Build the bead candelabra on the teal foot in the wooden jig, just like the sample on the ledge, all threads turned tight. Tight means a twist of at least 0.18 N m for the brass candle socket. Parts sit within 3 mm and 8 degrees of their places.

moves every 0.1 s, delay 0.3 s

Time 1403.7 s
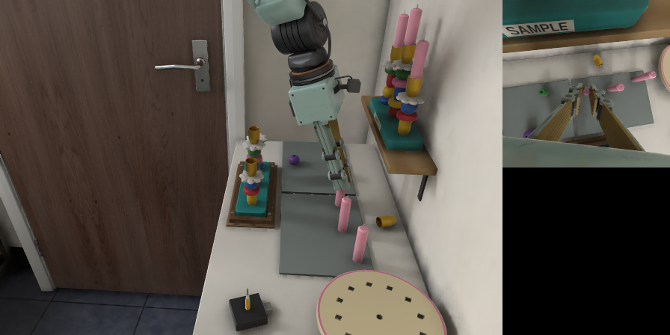C533 R549628436532594489467500406018e453464401

R500501500500500500511
hold
R500500500
hold
hold
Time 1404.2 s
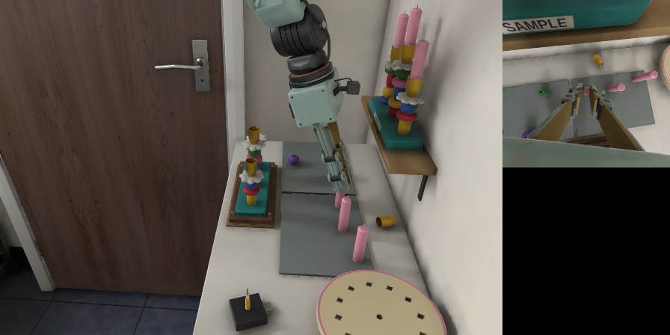C533 R549628436532594489467500406018e453464401

hold
R500483500
R500468500500500500506
R499467500
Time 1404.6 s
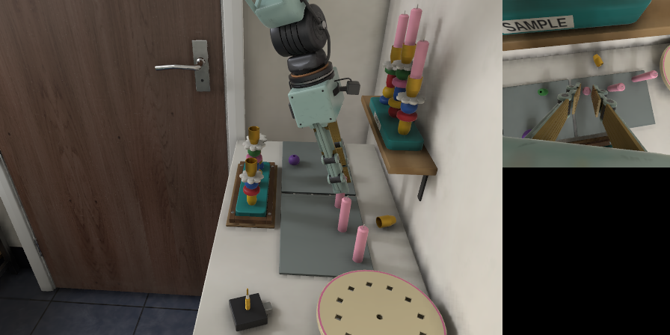C533 R549628436532594489467500406030e453464401

R500480500
R500493500
hold
hold
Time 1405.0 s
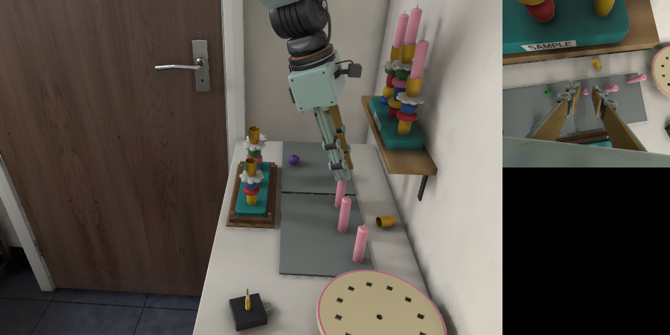C533 R549617436532594489467501406036e449457399

R500500500
hold
hold
hold
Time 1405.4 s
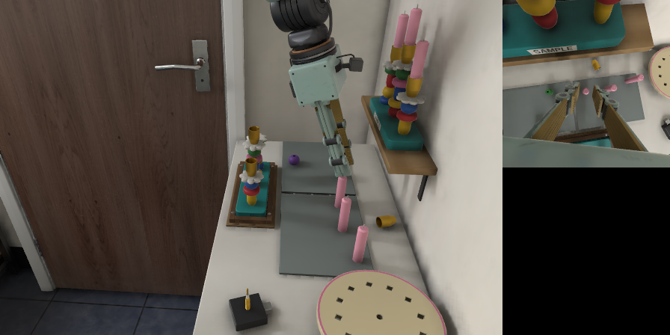C533 R549616436532594489467500406036e449456399

R501516500
R501530500
R501533500
R499522499
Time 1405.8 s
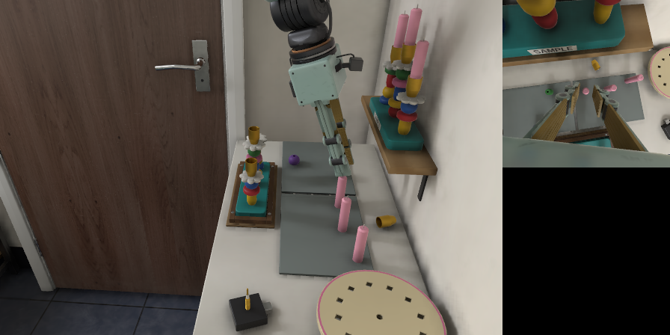C533 R549617436532594489467500406036e449458399

R500510500
hold
hold
R499499500500500500478
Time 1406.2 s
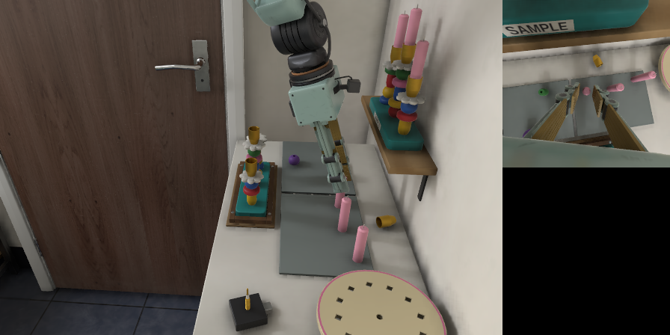C533 R550628436532594489467500406036e453464401

hold
hold
hold
hold
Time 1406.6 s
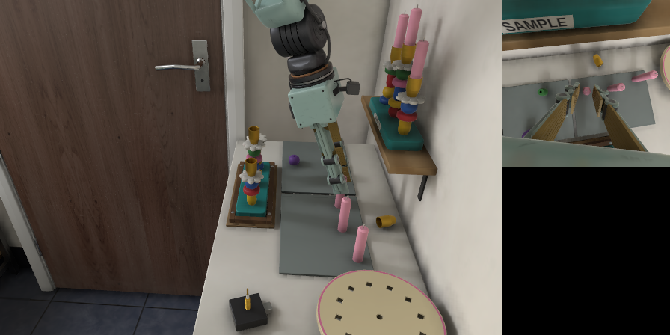C533 R549628436532594489467500406019e453464401

hold
R500500500500500500493
R500500500500500500504
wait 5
R500491500
R500484500
R500490500
R501504500
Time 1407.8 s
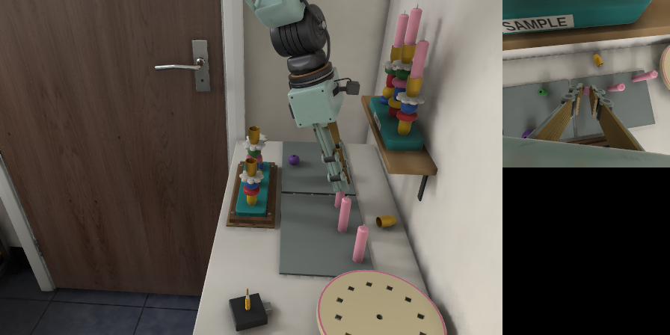C533 R550627436533594489467500406018e452463401

R501512500
R500510500
R500506501
hold
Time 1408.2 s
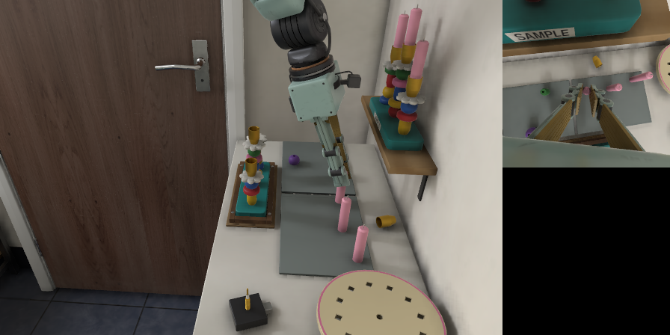C533 R550626436532594488466500406018e452463401

hold
hold
R500501499500500500511
hold
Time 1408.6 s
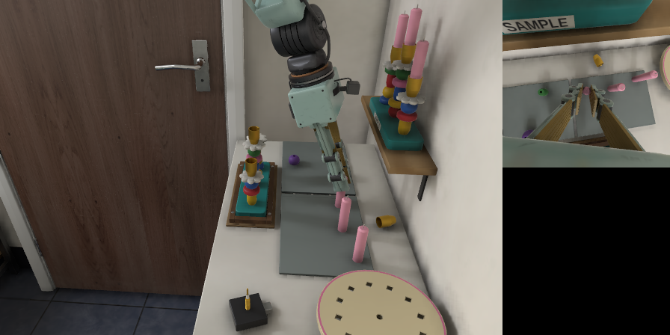C533 R549628436532594489467500406018e453464401

R500500500
hold
hold
hold
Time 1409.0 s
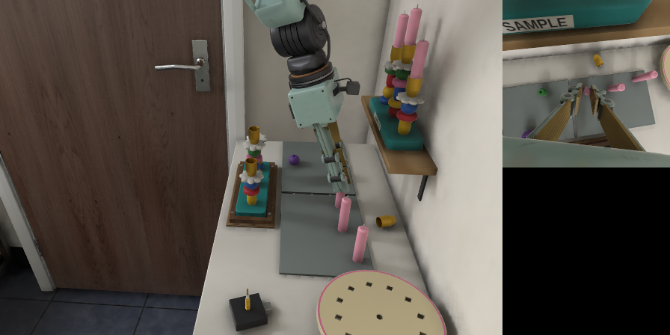C533 R550628436532594489467500406030e453464401

hold
R500483500
R500468500500500500506
R499467500
R500480500500500501500
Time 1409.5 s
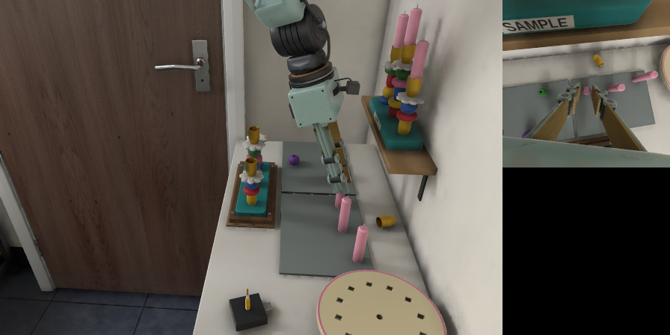C533 R550626436533594489467500406030e452462401

R500493500
hold
hold
R500500500
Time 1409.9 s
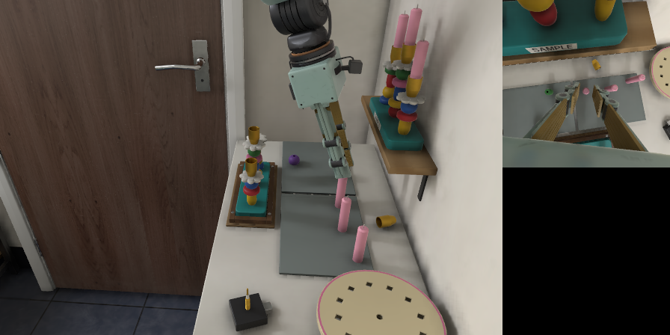C533 R549616436532594489467500406036e449456399

hold
hold
hold
R501515500
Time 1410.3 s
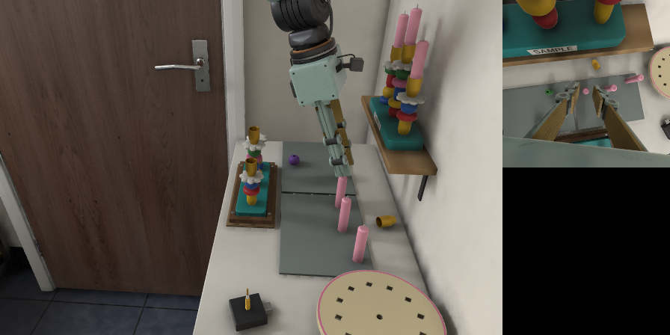C533 R549616436532594489467500406036e449456399

R501530500
R501533500
R500522499
R500510500
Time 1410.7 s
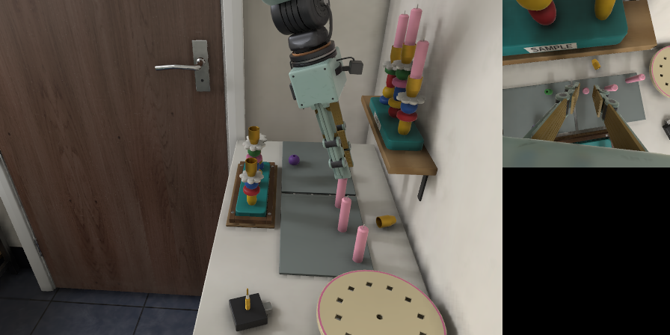C533 R550624436531594488467500406036e451460400

hold
hold
R499499499500500500478
hold
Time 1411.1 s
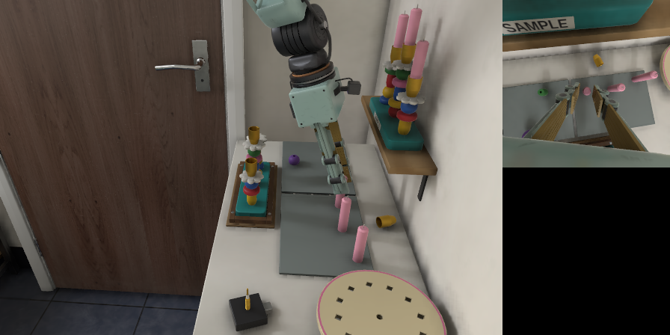C533 R550628436532594489467500406036e453464401

R500500500
hold
hold
hold
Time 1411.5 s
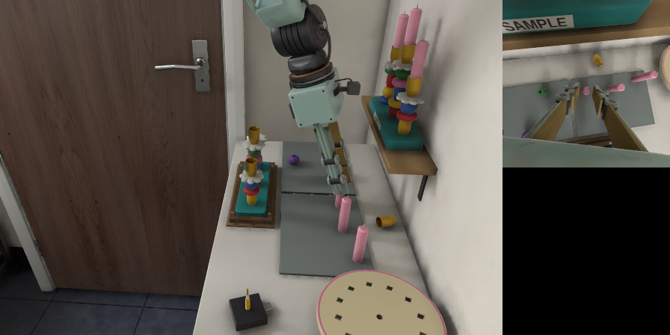C533 R550628436532594489467500406026e453464401

hold
R500500500500500500493
R500500500500500500504
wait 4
R500491500
R500484500
R499490500
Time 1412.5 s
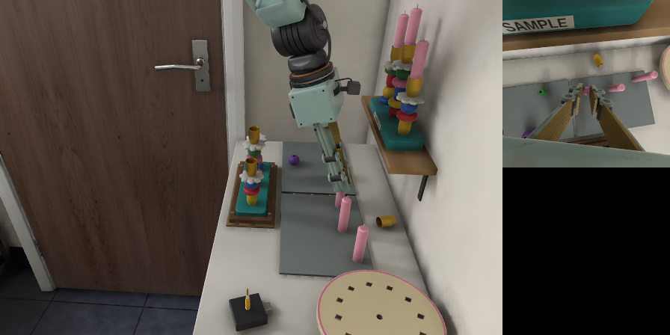C533 R550628436532594489467500406018e453464401

R500505500
R501512500
R501510501
R500506501
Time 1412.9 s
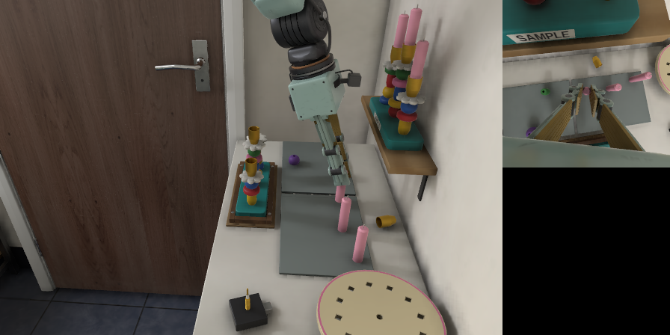C533 R549626436532594488466500406018e452462401

hold
hold
hold
R500500499500500500511
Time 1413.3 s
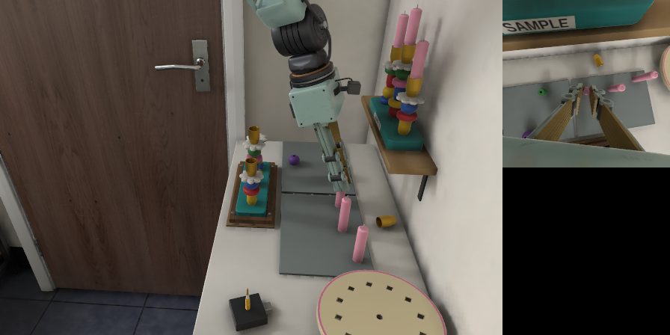C533 R550628436532594488467500406018e453464401

hold
R500500500
hold
hold
hold
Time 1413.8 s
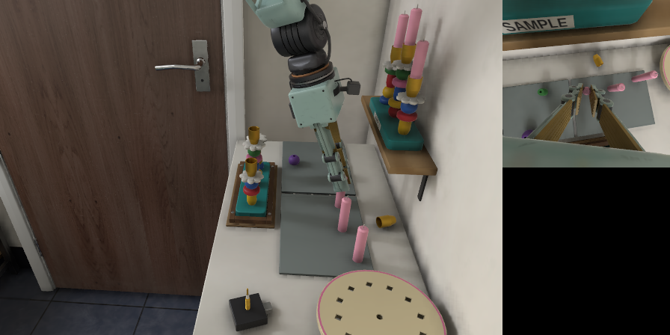C533 R550628436532594489467500406026e453464401

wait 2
R500483500
R500467500500500500506
R499466500
R500480500
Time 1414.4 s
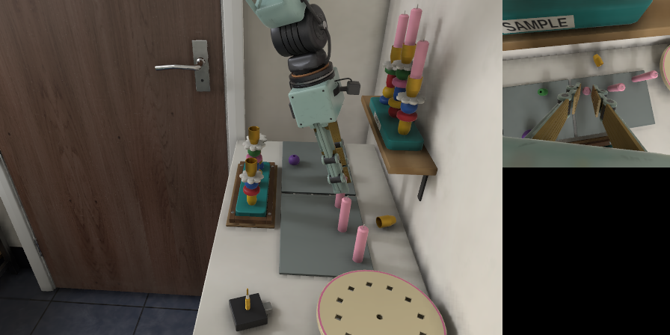C533 R550626436532594488467500406030e452463401

R500494500
R500497500
hold
hold
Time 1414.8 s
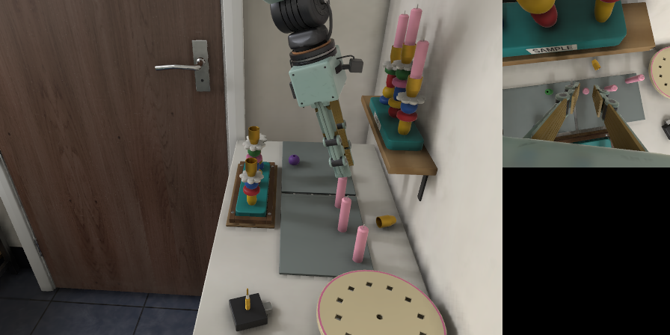C533 R549616436532594489467500406036e449456399

hold
hold
R500515500
R500529500
R501533500
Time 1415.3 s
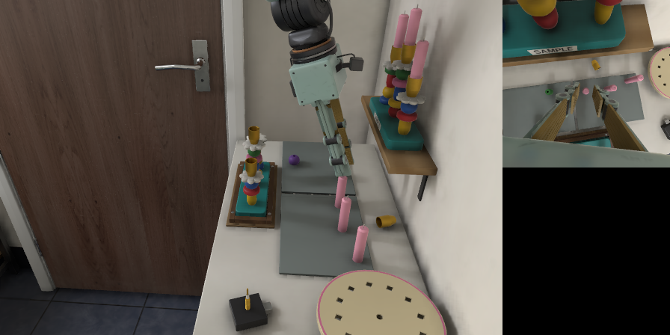C533 R549616436532594489467500406036e449457399

R500523499
R500510500
hold
hold
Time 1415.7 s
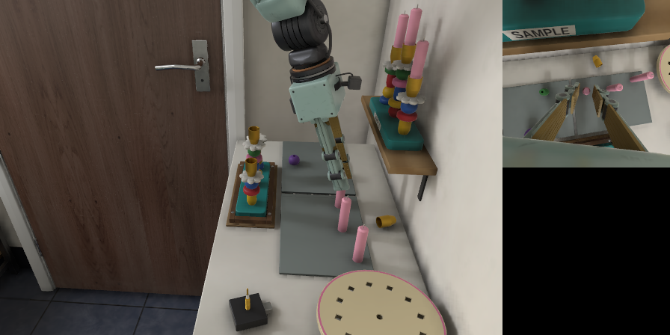C533 R550628436532594488467500406036e453464401

R500500500500500500478
hold
hold
hold
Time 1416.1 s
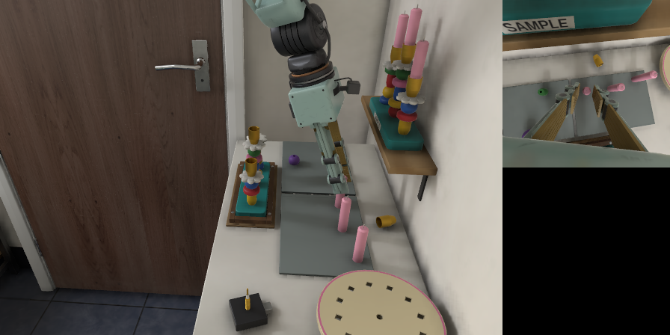C533 R550628436532594488467500406031e453464401

hold
hold
R500500500500500500493
R500500500500500500504
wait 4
R500491500
R500484500
R499490500
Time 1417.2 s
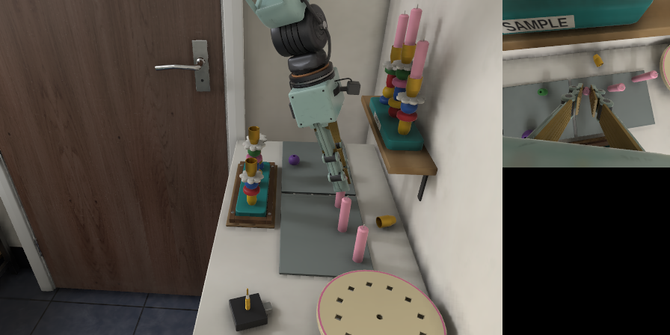C533 R550628436532594488467500406018e453464401

R500504500
R501512500
R500510500
R500506500
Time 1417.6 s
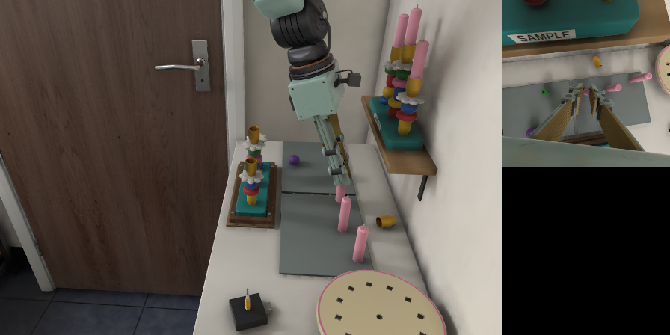C533 R549625436532594488467500406018e452462401

hold
hold
hold
R500501500500500500511
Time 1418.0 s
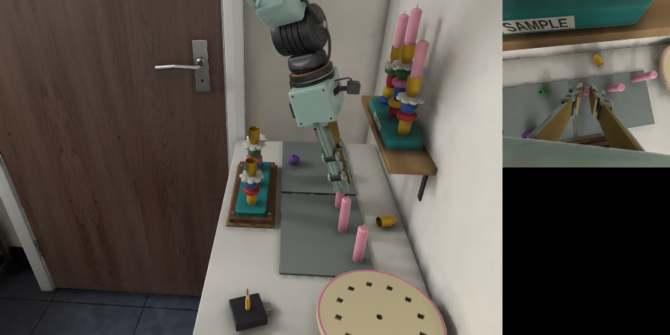C533 R550628436532594488467500406018e453464401

hold
R500500500
hold
hold
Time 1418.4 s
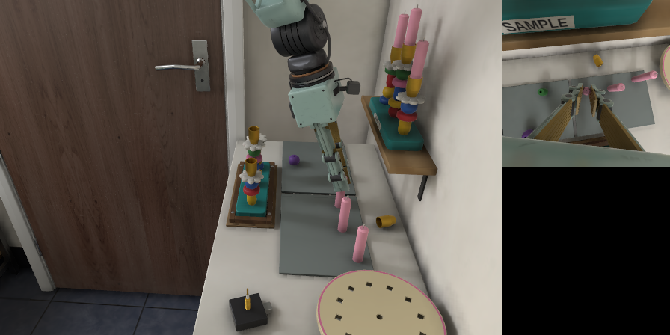C533 R550628436532594488467500406029e453464401

hold
hold
hold
hold
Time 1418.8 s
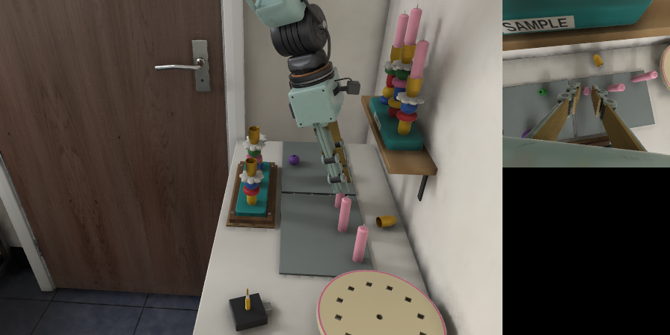C533 R550628436532594488467500406030e453464401

hold
R500483500
R500467500500500500506
R499466500
R500481501
R500494500
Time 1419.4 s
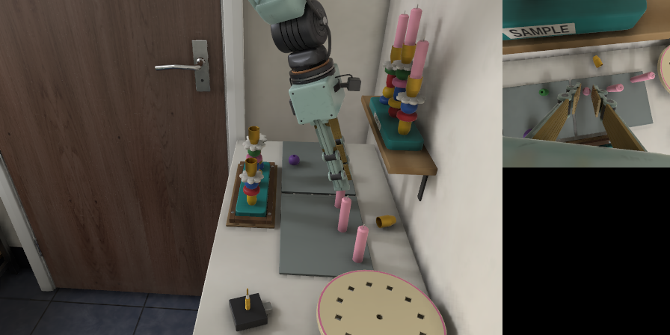C533 R549619436533594489467500406031e451460400

hold
R500499500
hold
hold
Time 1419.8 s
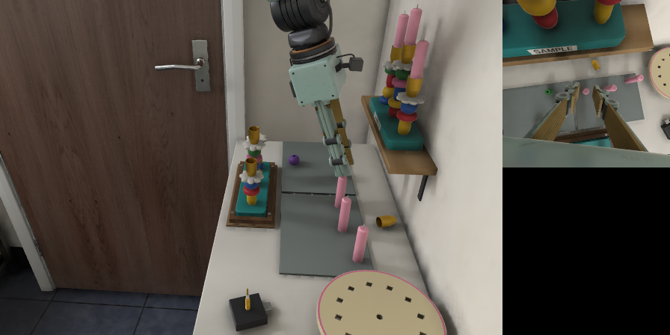C533 R549616436532594489467500406036e449456399

hold
hold
R500516500
R500530500
R501533500
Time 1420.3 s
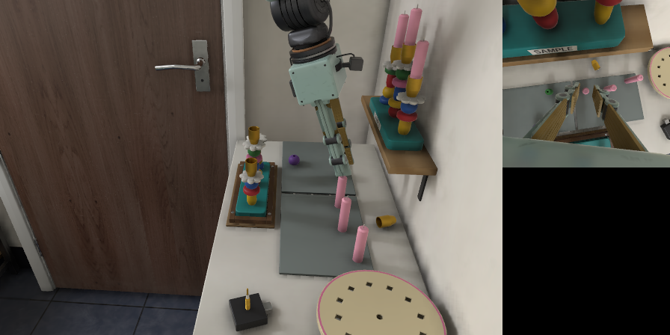C533 R549616436532594488467500406036e449456399

R500522499
R500510500
hold
hold
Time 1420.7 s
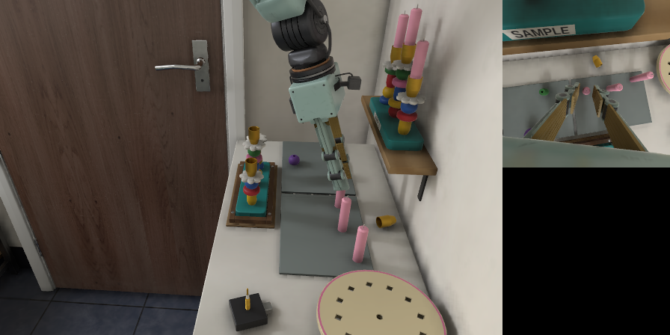C533 R550627436532594488467499406036e452463401

R500500500500500500478
hold
hold
hold
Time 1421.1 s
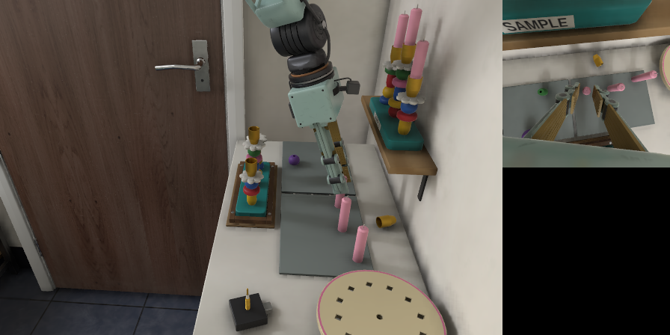C533 R549628436532594488467500406036e453464401

hold
hold
R500500500500500500493
R500500500500500500504
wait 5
R500491500
R500484500
R499490500
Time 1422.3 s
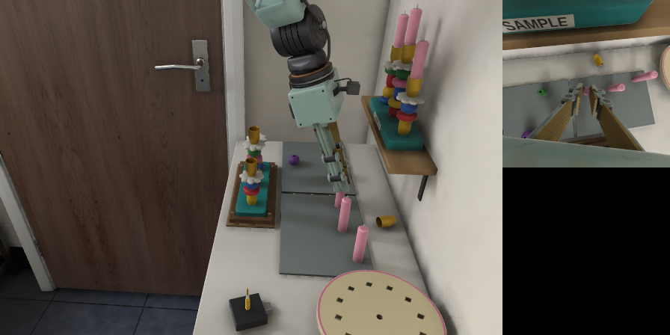C533 R549628436532594488467500406018e453464401

R500504500
R501512500500500500500
R501510501
R500506501
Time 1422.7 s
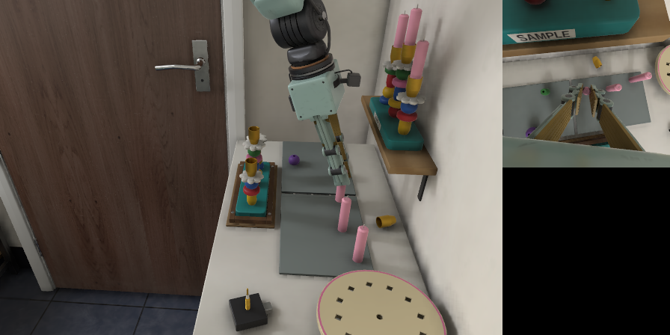C533 R549625436532594488467500406018e452462401

hold
hold
hold
R500501499500500500511
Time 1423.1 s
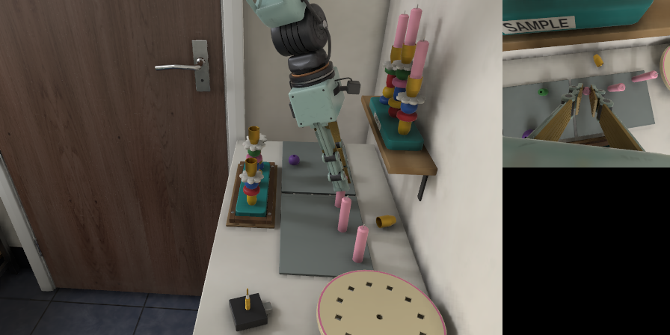C533 R549628436532594488467500406018e453464401

hold
R500500500
hold
hold
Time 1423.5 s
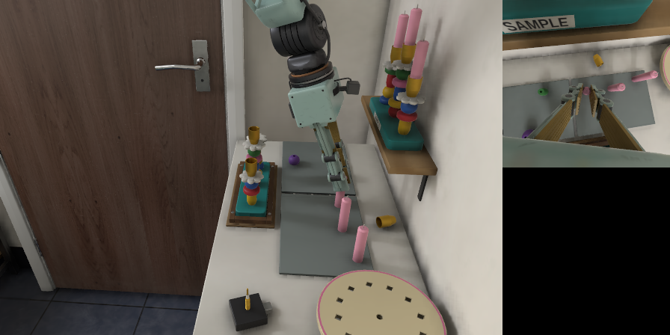C533 R549628436532594489467500406024e453464401

hold
R500483500
R500468500500500500506
R499466500
R500480500
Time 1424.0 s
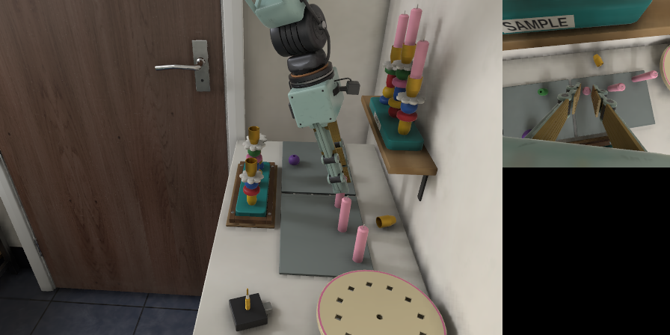C533 R549628436532594489467500406030e452462401

R500493500
hold
hold
hold
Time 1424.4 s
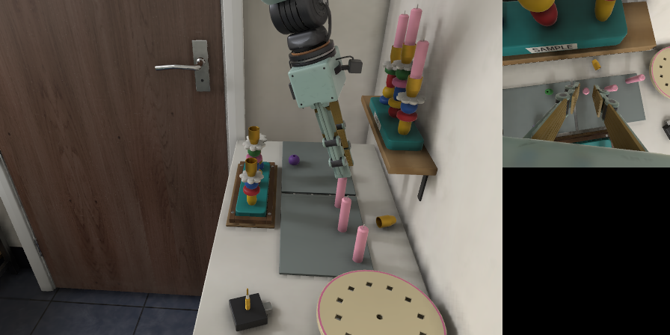C533 R549616436532594489467500406036e449456399

hold
hold
R500515500
R500529500
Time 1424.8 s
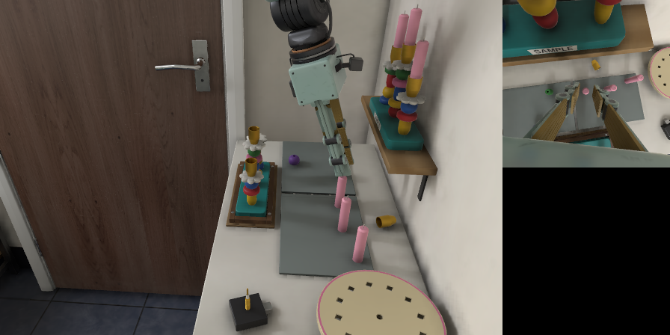C533 R549616436532594489467500406036e449456399

R501533500
R500522499
R500510500
hold
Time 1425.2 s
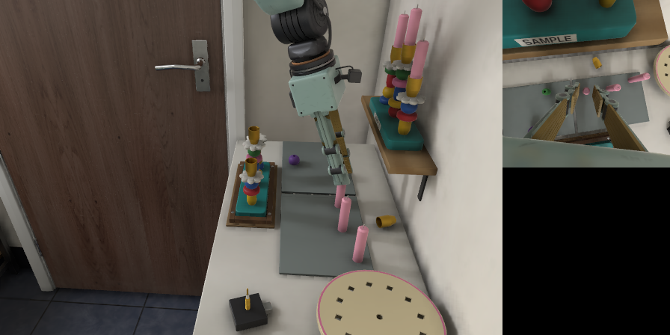C533 R549625436532594488467500406036e452462401

hold
R500500500500500500478
hold
hold
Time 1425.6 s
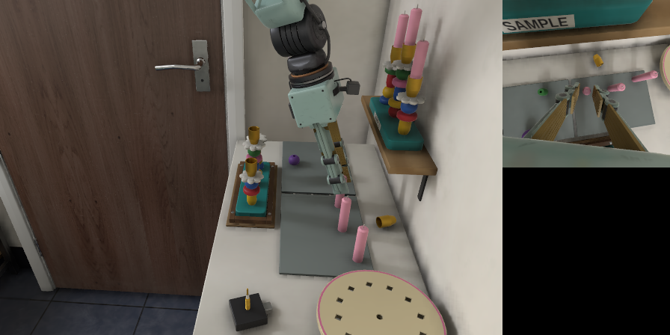C533 R549628436532594489467500406036e453464401

hold
hold
hold
hold
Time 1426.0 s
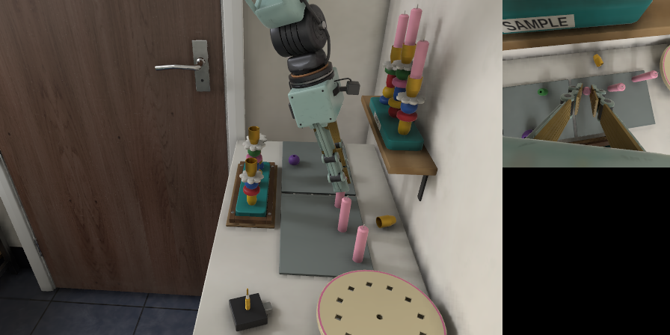C533 R549628436532594488467500406019e453464401

R500500500500500500493
R500500500500500500504
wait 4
R500490500
R500484500
R499490500
R501505500
R501511500
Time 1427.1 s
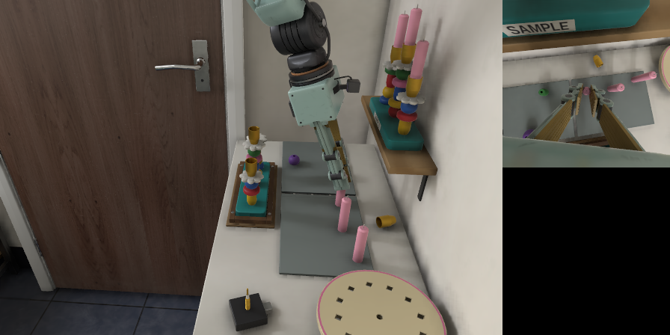C533 R549624436533594489467500406018e452462401

R500510500
R500506500
hold
hold
